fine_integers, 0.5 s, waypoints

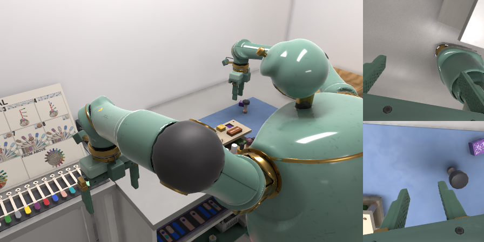R 598 -348 121, -1 0 -100, 23 -97 0, 45. L 328 437 217, 0 0 -100, 0 -100 0, 110. Base. Camera -184 672 745, 64 -56 -52, -66 -75 0
59831,-34834,12064,-31170,-3656,97,4482,32830,43716,21732,31411,1,-35,11000,0,0,0

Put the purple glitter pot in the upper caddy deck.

64758,-45342,9106,-30848,-5857,-19,4482,32836,43747,21716,31413,2,-45,11000,20,-3,-2
